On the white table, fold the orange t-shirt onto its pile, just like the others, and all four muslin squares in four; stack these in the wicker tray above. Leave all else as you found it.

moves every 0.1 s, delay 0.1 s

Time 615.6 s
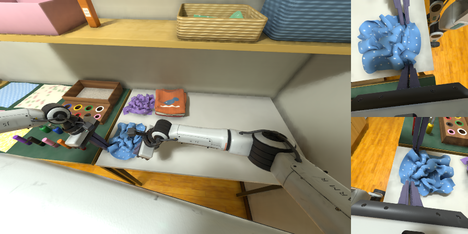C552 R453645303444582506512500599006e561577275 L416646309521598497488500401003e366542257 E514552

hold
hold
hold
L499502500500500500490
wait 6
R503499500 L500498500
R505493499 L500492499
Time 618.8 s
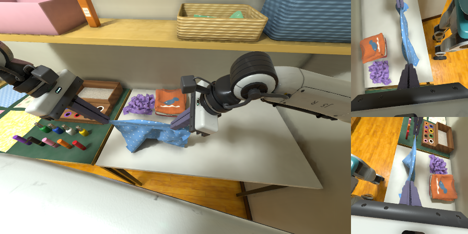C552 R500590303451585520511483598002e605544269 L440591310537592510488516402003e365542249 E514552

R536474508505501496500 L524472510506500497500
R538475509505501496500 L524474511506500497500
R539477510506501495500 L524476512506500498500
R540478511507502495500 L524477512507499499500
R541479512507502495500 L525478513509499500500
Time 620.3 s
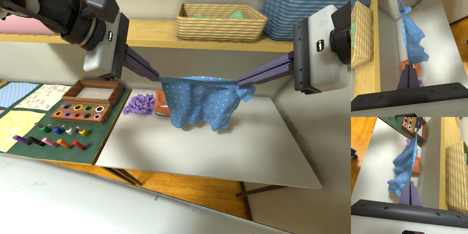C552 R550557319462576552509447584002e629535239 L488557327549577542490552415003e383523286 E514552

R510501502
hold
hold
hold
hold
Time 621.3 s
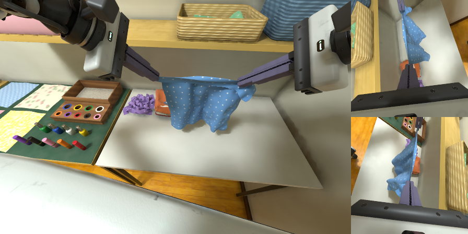C552 R550557319462576552509447584002e629535239 L488557327549577542490553416003e383523286 E514552

hold
hold
hold
hold
hold
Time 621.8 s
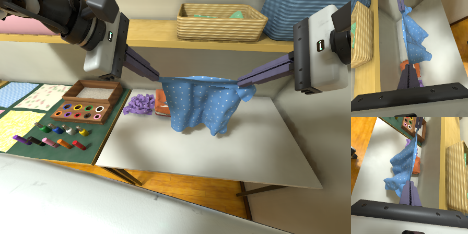C552 R550557319462576552509447584002e629535239 L488557327549577542490553416003e383523286 E514552

hold
hold
hold
hold
hold
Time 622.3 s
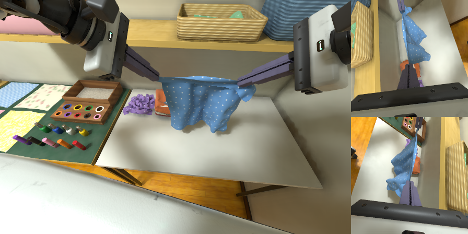C552 R550557319462576552509447584002e629535239 L488557327549577542490553416003e383523286 E514552

hold
hold
hold
hold
hold
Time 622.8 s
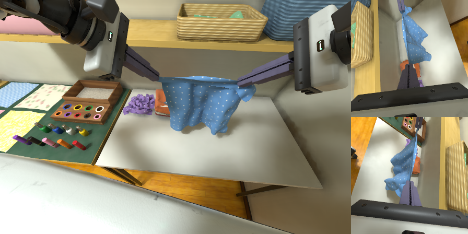C552 R550557319462576552509447584002e629535239 L488557327549577542490553416003e383523286 E514552

hold
hold
hold
hold
hold
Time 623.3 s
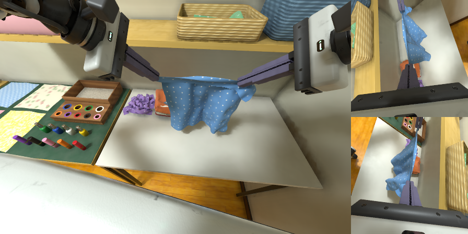C552 R550557319462576552509447584002e629535239 L488557327549577542490553416003e383523286 E514552

hold
hold
hold
hold
hold
hold
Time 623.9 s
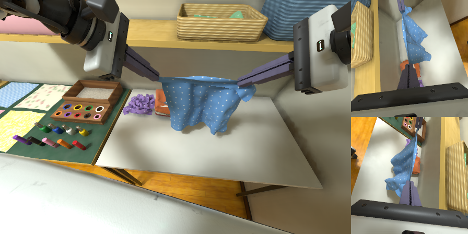C552 R550557319462576552509447584002e629535239 L488557327549577542490553416003e383523286 E514552

R510501502 L493502504
R512502505 L499503506
R515504509 L507505509
R517508513 L515508513
R518511515 L520510514
R518514515 L522514514
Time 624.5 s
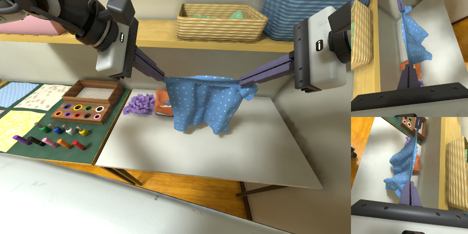C552 R554559322464577552509447584002e629535239 L493559330547577542490552415003e388521291 E514552

R518518515499501500500 L522517514500499501500
R519522514498501500500 L522522514499500500500e520499516
R519525512498500500500 L520526512498500500500
R516527508498500500500 L516528507498500500500
R511528502497501500500 L512528502498500500500
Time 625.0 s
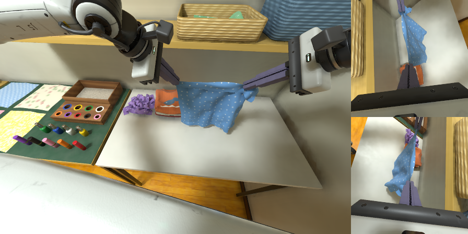C552 R564569329465579551510449586002e630540238 L505569336546579541490550414003e399521300 E514552

R507528495496501499500e503506493 L507529495496499501500
R505528489496501499500e504504490 L505529489495499502500
R504529484495501499500 L504529484495500502500
R503530482495500500500 L503530482496500501500
R502530481495500500500 L501530481495500501500
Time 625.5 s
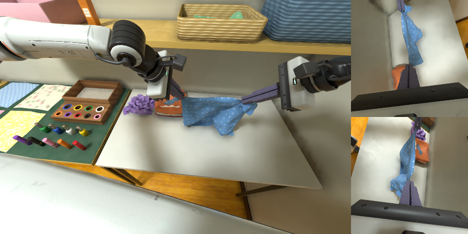C552 R568583327466582546510455588002e631544234 L509584334544582536490544411003e405526305 E514552

R501530480494500499500 L501530480495500502500
R501529481494501499500 L501529480494499502500
R500529482493501499500 L501529482494499502500e508508505
R500529482493500500500 L500529482494500502500e506507504
R500529481493500500500 L500528481493500502500
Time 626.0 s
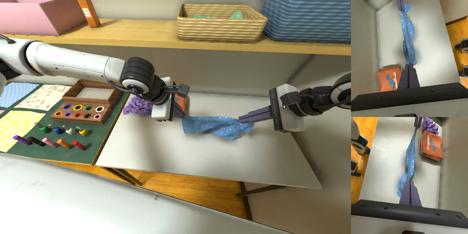C552 R569602315467587536511465593002e632548229 L509602322540587527489534407003e408531308 E514552

R500528481493500499500 L500528480493500502500
R500528481493500499500 L499528481493500502500
R499528482493501499500e500502499 L498528482493500502500
R498528482493501499500e499503501 L497528482493499502500
R495527483493500499500 L495528482493499503500
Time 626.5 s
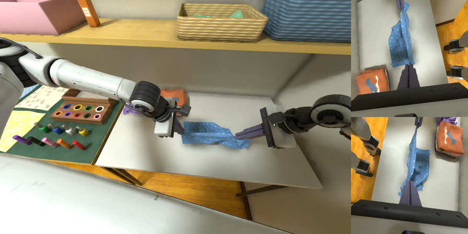C552 R568618305468592525511478597002e633551227 L509617312537592516488521403003e412538310 E514552

R493527483493500498500 L493526484494500503500
R493521487494500498500 L493521487495500502500
R495514491496500499500 L494514491496500502500
R497507495 L497507496
hold
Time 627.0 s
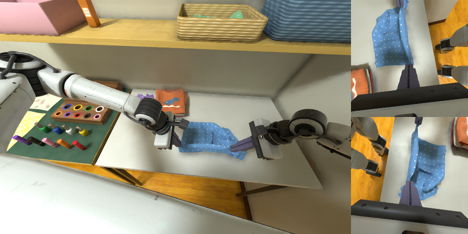C552 R565630297470594514511489599002e631555229 L506630304532594506488511401003e413545310 E514552

hold
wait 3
R501500501
hold
hold
hold
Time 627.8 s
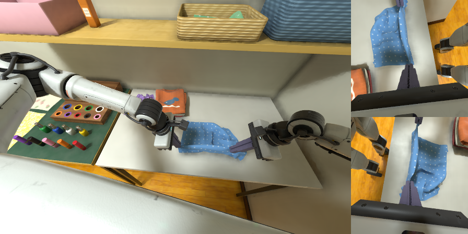C552 R565630297470594514511489599002e631555230 L506631304532595506488510401003e413545310 E514552

hold
R496503499499500500500 L496503499499500500500
R491507498498500500500 L491507498498500501500
R486510497497501499500 L486510497497500501500
R483512496496501499500 L483512496497499501500
R482513496497500499500 L482513495497500502500
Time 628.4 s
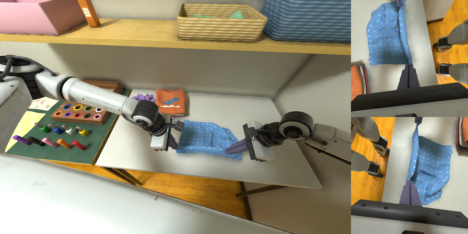C552 R560634296471595511512492599002e629557233 L501634303531595503488507401003e410546309 E514552

R482513496497500500500 L482513495497500502500e489499495
R482512495497500500500 L481513496497500501500
R482511496498500499500 L481512496498500501500
R481511496498500499500 L481512496498500501500
R482511496498500500500 L482511496498500502500
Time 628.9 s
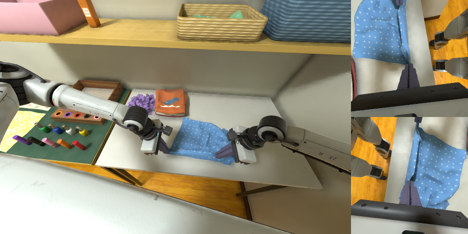C552 R551640294472596506512497599002e625562240 L492640301529596499488503401003e403547305 E514552

R486509496498500500500 L485509496498500501500
R490506497 L490505497498500501500
R495503498 L495502499
hold
hold
